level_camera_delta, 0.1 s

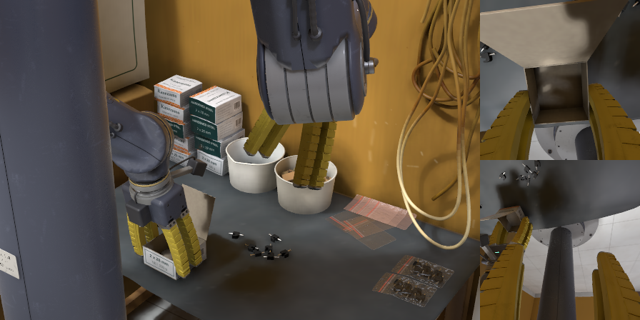R 58 581 1019, -34 91 -23, 57 0 -82, 95. L -122 787 1087, 11 98 14, 78 0 -62, 72. Camera 808, 0 48 87, 100 0 0

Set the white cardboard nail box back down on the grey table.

R500500500500500500501 L501501500500500500522
